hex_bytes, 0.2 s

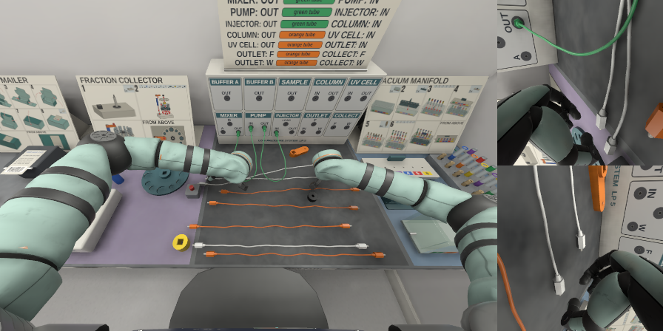R 337 509 368, 71 70 -9, -1 13 99, 13, tips 14 22 90, 14 58 91, 6 37 62. L -151 508 359, -71 70 -11, 3 -13 -99, 13, tips 14 -21 91, 14 -58 91, 5 -36 62. Base. Head 0 46. Camera 1391, 0 78 62, 100 0 0

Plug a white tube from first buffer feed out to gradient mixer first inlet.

88581488A823805822D5D80080080080080080080080080088B7F588A7E881D7EFD51800800800800800800800800800800800800800800
